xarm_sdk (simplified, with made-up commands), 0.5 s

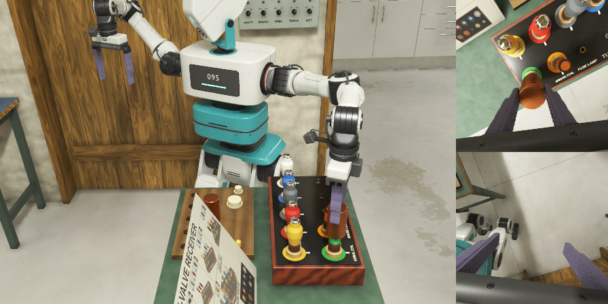R 254 -359 1145, 0 0 -100, 0 -100 0, 128. L 506 575 1012, 0 0 -100, -99 -10 0, 48. Base. Camera 1426 815 1724, -74 -45 -50, -49 87 -5
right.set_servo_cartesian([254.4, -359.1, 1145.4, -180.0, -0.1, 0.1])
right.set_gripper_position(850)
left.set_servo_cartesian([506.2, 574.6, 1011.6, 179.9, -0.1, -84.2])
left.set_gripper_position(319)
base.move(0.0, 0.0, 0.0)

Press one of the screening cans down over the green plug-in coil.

right.set_servo_cartesian([254.4, -359.2, 1145.2, -180.0, 0.0, 0.1])
left.set_servo_cartesian([506.9, 573.9, 963.5, 180.1, -0.2, -84.2])
left.set_gripper_position(253)
